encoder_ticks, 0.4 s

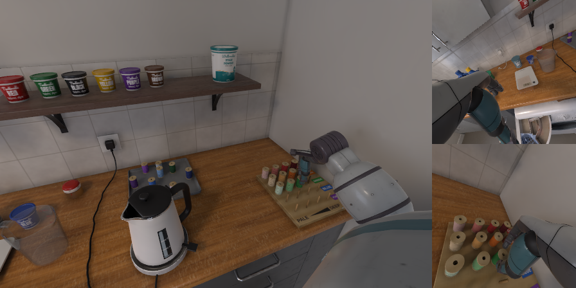R joints -12 43 44 114 29 -86 37, 392 -751 71, 0 0 -100, 59 -81 0, 19, tips 22 31 153, 23 84 154, 9 55 84. L joints 9 66 34 134 72 -98 29, 447 455 326, 0 0 -100, -100 0 0, 119, tips 21 14 152, 30 -130 154, 6 -130 154. Torso joints 553. Base. Head -39 32. Camera 118 -57 632, 66 -54 -52, -64 -77 0
1913,2534,2554,3346,2374,1067,2466,19,22,31,153,23,84,154,9,55,84,2150,2800,2438,3577,2868,931,2375,119,21,14,152,30,-130,154,6,-130,154,553,0,0,2048,1599,2407

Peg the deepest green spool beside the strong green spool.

1958,2585,2503,3372,2387,1025,2502,18,22,31,153,23,85,154,9,55,92,2151,2801,2438,3577,2869,932,2375,119,21,14,152,30,-130,154,6,-130,154,552,0,0,2048,1599,2407
